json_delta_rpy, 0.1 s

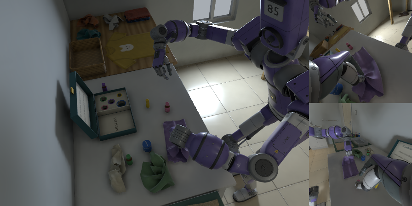R 472 -264 202, -35 35 -87, 71 71 0, 11, tips 15 29 124, 15 65 125, 7 44 74, -10 40 66. L 521 61 63, 1 4 -100, 19 98 4, 0, tips 15 -38 124, 18 -51 124, 7 -45 63, -10 -43 56. Base. Camera 745 625 971, -14 -68 -72, -97 26 -5

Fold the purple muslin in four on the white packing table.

{"right": {"grip": 0.10}, "left": {"position": {"x": -1.0, "y": -5.5, "z": 4.2}, "rotation": {"roll": 0.4, "pitch": -0.6, "yaw": 0.0}}}
